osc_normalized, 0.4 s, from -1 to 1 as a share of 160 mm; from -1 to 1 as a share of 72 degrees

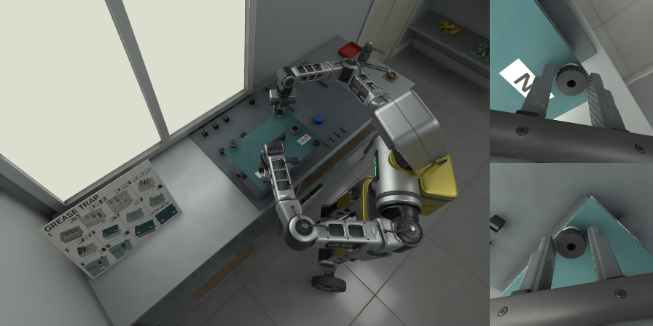R 452 -346 186, 0 0 -100, -96 -27 0, 36. L 453 14 184, 0 0 -100, -6 100 0, 36. Base. Camera 460 562 1219, 8 -50 -86, -98 -18 1

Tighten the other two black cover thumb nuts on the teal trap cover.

[0.000, 0.000, 0.000, 0.000, -0.001, 0.661, 0.35, 0.000, 0.000, 0.000, -0.001, 0.000, 0.665, 0.35, 0.000, 0.000, 0.000]
